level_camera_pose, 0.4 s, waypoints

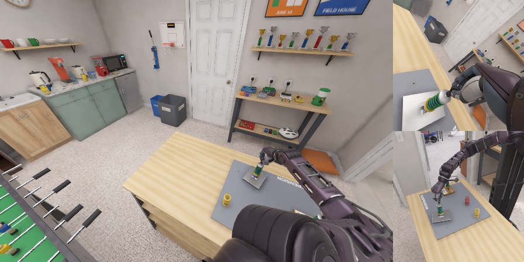R 361 564 464, 2 99 16, -1 -16 99, 4, tips 12 30 104, 20 47 105, 5 47 105, -8 35 47, -18 35 43. Base. Head -42 38. Camera 753, 0 62 78, 100 0 0
R590641366502599516499484599004t500500500i500500500m500500500r500500500l500500500 B500500500 E500500

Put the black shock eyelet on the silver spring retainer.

R591643367502599516499484599000t502510496i499495498m500496498r500499500
